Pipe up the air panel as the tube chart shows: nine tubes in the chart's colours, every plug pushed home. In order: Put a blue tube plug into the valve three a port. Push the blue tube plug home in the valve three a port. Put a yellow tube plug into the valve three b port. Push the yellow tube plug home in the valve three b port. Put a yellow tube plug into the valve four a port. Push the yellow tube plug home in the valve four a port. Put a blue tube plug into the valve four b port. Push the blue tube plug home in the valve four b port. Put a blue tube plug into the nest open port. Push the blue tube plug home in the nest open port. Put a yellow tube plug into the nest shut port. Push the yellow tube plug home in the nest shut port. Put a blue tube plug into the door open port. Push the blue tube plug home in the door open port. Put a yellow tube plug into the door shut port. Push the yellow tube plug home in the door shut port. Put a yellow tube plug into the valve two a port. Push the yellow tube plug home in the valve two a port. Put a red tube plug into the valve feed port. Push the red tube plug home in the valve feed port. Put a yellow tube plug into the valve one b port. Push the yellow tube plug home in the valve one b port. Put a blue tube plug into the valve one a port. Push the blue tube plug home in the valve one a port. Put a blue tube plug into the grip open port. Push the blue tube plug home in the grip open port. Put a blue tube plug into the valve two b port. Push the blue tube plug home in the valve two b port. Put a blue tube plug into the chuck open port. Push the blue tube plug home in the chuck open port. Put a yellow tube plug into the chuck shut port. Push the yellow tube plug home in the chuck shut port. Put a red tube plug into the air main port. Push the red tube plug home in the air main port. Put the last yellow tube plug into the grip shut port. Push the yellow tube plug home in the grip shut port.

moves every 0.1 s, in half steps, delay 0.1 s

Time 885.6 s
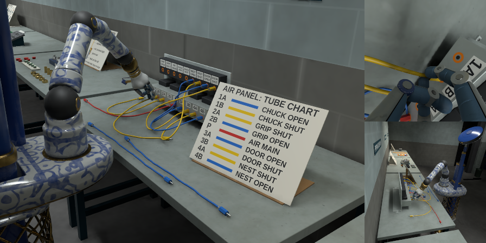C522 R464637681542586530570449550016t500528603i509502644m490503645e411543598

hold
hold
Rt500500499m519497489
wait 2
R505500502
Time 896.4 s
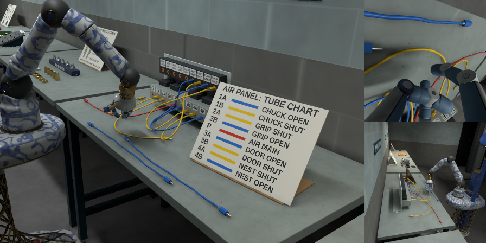C522 R442638609477581554476441577029t500529602i517509646m483509646e395531571

R530538416512480498500
R521528440509484497500
R515518463506490498500
R507508483
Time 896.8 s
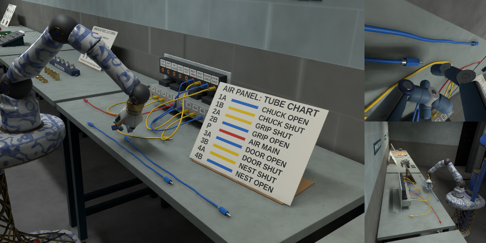C522 R448644592470576557465435568029t500529602i517509646m483509646e405544559

hold
hold
hold
hold
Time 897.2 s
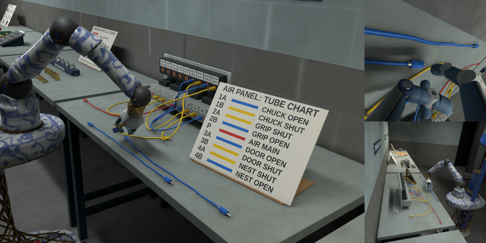C522 R448645591470576557465436568029t500529602i517509646m483509646e405544559

hold
R499500503
hold
hold
hold
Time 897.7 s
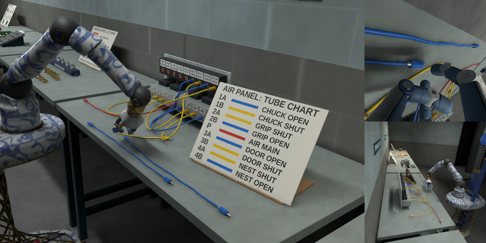C522 R448645592470577557465436568029t500529602i517509646m483509646e405544559

R503506497485498493500
R505516496471496485500
R505522496464494481500
R505526496466494480500
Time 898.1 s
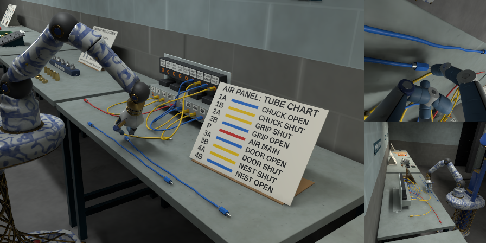C522 R449647591475585547460447575028t500528602i517509646m483509646e404541562

R503522497476496487500
R500516500487500494500
hold
R500502500497500499500
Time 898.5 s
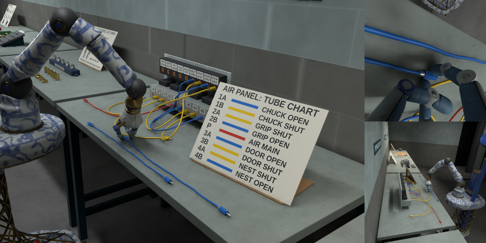C522 R449652590481592533455462581029t500529602i517509646m483509646e403538568

hold
hold
Ri491495500m509495500
Ri483491492m517491492
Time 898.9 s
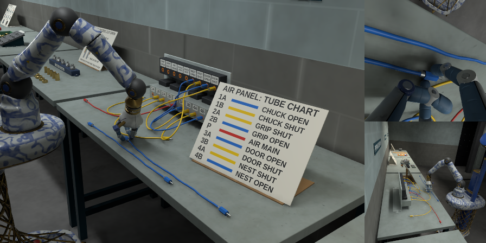C522 R449652590482593533454463581028t500529602i517509646m483509646e403538569

Ri483491490m517490490
Ri481491488m518490488
Ri480494488m519494488
Ri479498487m521497487
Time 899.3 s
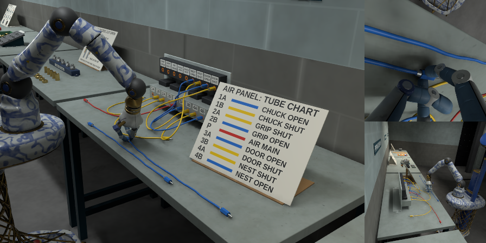C522 R449652590482593533454463581018t500529602i511501643m489501644e402538569

Ri479499488m521498488
Rt500500499
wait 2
R500484500
R500464506500502500500
R497442527500508500500
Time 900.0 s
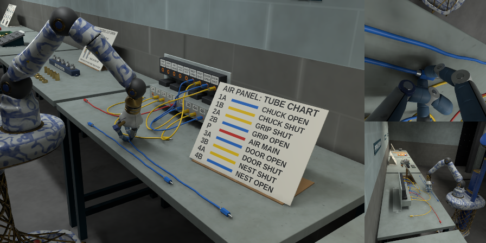C522 R449651590481593533454463581018t500529601i511501643m489501643e402537569

R491430554498516501500
R488436582496532499500
R485452605496544499500
R483462616497548499500
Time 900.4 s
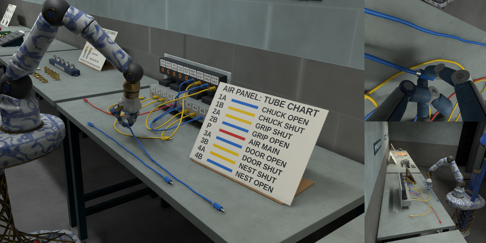C522 R448638600486593533465464587018t500528601i511501643m489501643e394529575

R484466618497548499500
R486470617500548500500
R486476619500550500500
R489482620500554500500
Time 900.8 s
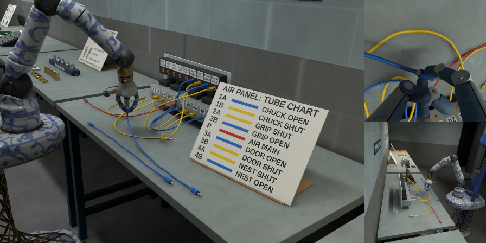C522 R444631628500594533501467594018t500529601i511501643m489501643e382522589

R489486622498558501500
R492490623500562500500
R495494625501564497500
R498498623501564497500
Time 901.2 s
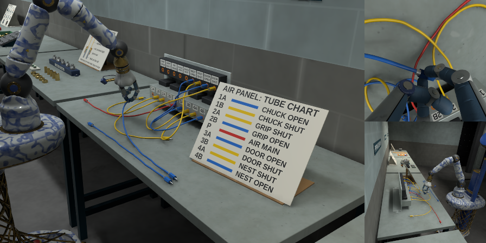C522 R443628653513595529540468586017t500528601i511501643m489501643e379521602

R506502621502560499500
R523510615501554502500
R537520608497546503500
R552532590494532502500
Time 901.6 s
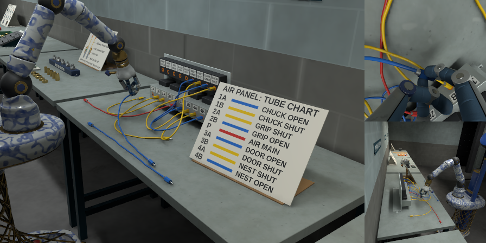C522 R445629678522595521571469563017t500529601i511501643m489501643e380529621

R555540566
R545534537500504500500
R532524519
R517512507
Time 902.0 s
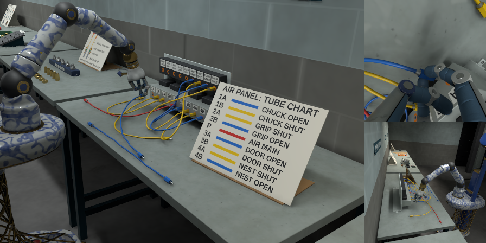C522 R454636690523596517578472556017t500529601i511501643m489502643e386538631

hold
hold
hold
hold
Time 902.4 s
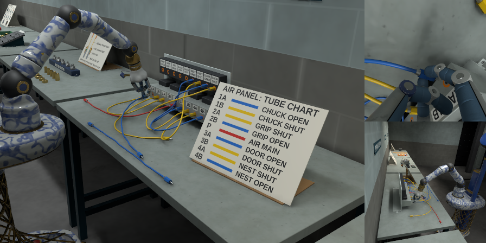C522 R456637691523596517578471556017t500528601i511501643m489502643e388540632

hold
hold
R501500497
hold
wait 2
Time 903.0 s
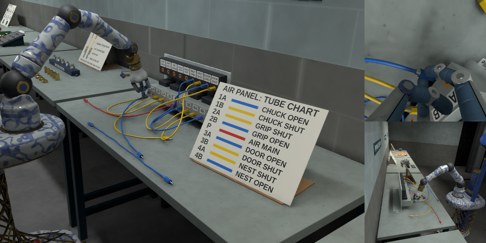C522 R456637690523596517578471556018t500529601i511501643m489501643e388540632

hold
R504496505497502503500
R510494509494504508500
R513494512494502508500
R512496511496502506500
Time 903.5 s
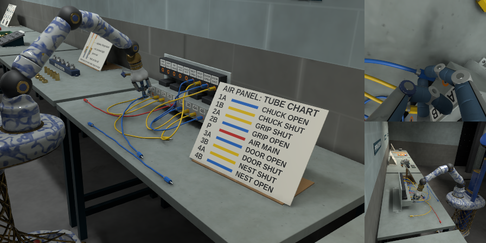C522 R457637691521597515579474556017t500528601i511501643m489502643e389542633

R509496507
R508498506
R508500504
R505500502
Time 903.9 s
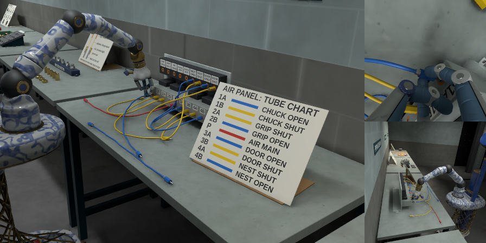C522 R459636693519597513580477555018t500529601i511501643m489502643e391545635

hold
hold
hold
hold
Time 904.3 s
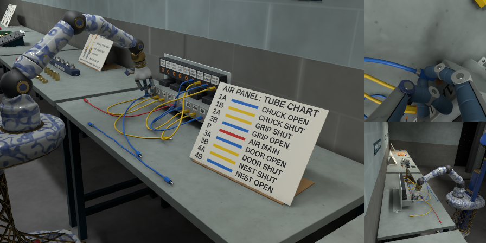C522 R460636693519597513580477555017t500528601i511501643m489501643e392545635

R503498501
R505498502
R508498504
R508498506
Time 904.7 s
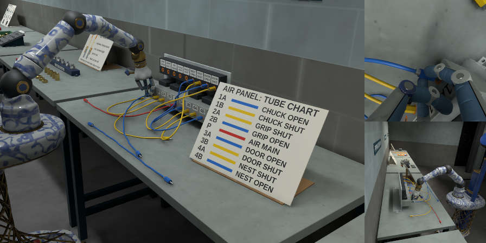C522 R460636694519597513580477555017t500529601i511501643m489501643e392546635

R508498506
R509498507
R511500507
R508500506
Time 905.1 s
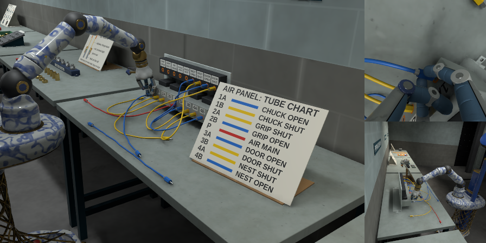C522 R461636695518597512580478555017t500529601i511499643m489499643e393548636

R505500502507500491500
R500500500512498481500t500499499
R497500497516498478500t500498497i479502489
R497500497516498478500t500499499
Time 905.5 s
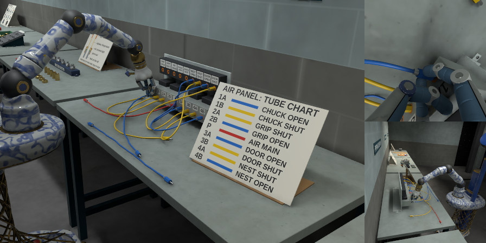C522 R462636695526595518578468555017t500528601i511498642m489499643e391545635

R497498497510500486500
Rt500501502
R500498500t500501502
hold
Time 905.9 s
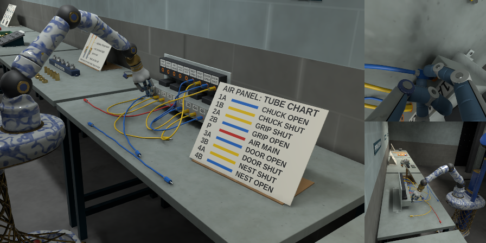C522 R461636695533591523575459552017t500528601i511499643m489499643e387540633

Rt500501502i499503498m501503498
Rt500500501i509505499m491505499
hold
Rt500500498i509505498m491505498
Rt500500498i505506502m495506502
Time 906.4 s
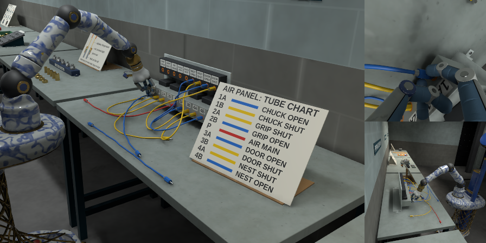C522 R461636695533591524575459552025t500528602i516502641m484503642e387540633

Ri500505504m500505504
Ri496503504m504503504
Rt500500501i496502503m504501503
hold
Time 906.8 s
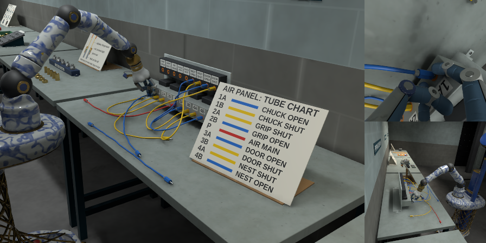C522 R461636695533591523575459552031t500528600i519508645m480509645e387540633

Rt500500502i499501501m501501501
hold
hold
R489504491504498492500
R478506484508498487500
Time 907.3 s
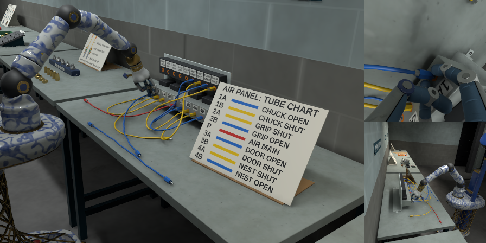C522 R461636695534591524574459552029t500528603i517510646m483510646e387540633

R475504483510498486500
R481504488509500489500
R489504493
hold
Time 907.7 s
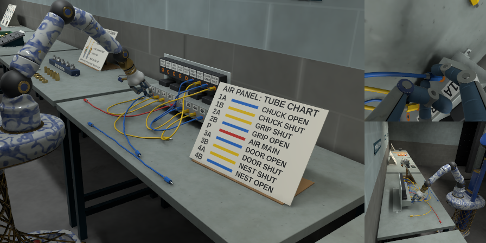C522 R457638692542586530570449550029t500528603i517510646m483510646e382535631

R499500498
hold
Ri491495501m508495501
Ri485492495m515492495
Ri484491493m516491493
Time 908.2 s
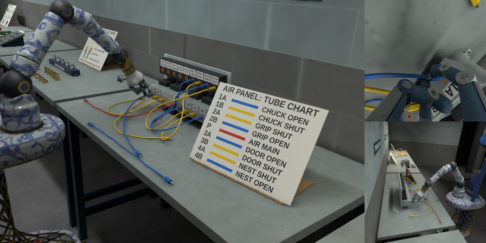C522 R457638691542586530570449550025t500528603i514508647m485508647e382535631

Ri481490489m519490489
Ri481493488m519493488
Ri481494488
Rm519496488
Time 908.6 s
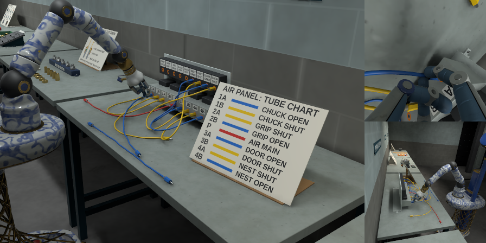C522 R457637692542586530570449550016t500528603i509502644m490502645e382535631

hold
Rt500500499i482496489
hold
hold
